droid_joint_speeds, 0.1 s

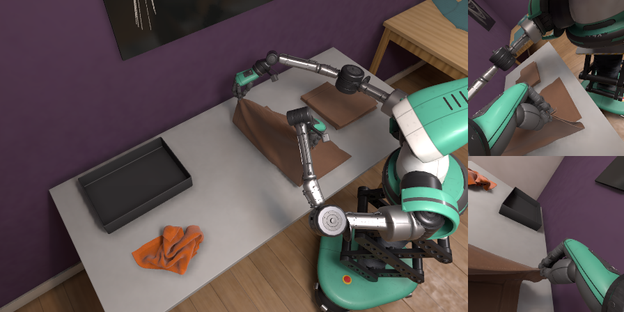R joints 101 33 -79 37 107 -55 -34, 763 -277 187, 17 11 -98, 84 51 20, 0, tips 13 41 125, 22 50 126, 5 52 126, -12 47 122, -27 49 109. L joints 101 23 -63 88 119 -97 -50, 423 -14 276, 3 5 -100, 57 82 5, 0, tips 13 -38 125, 22 -49 125, 3 -49 127, -13 -48 122, -28 -49 109. Torso joints 197. Base. Camera 483 834 1279, 16 -58 -80, -96 -26 0

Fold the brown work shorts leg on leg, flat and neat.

[-0.15, 0.23, 0.11, 0.27, 0.08, 0.13, -0.08, 1.00, 0.000, 0.000, 0.000, 0.000, 0.000, 0.000, 0.000, 0.000, 0.000, 0.000, 0.000, 0.000, 0.000, 0.000, 0.000, -0.07, -0.01, -0.03, 0.17, -0.06, 0.12, 0.10, 0.99, 0.000, 0.000, 0.000, 0.000, 0.000, 0.000, 0.000, 0.000, 0.000, 0.000, 0.000, 0.000, 0.000, 0.000, 0.000, 0.000, 0.000, 0.000, 0.00]
